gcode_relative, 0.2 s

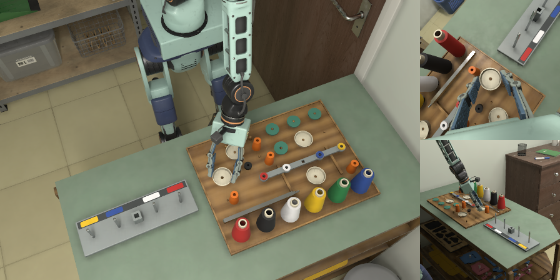R 516 -70 82, 35 -29 -89, -63 -78 0, 57. Base. Camera 993 -283 1221, -45 17 -87, 38 93 -2

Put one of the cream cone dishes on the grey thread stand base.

G91 G1 X0.9 Y-30.4 Z23.3 A-0.6 B0.8 C-2.8 S52.9
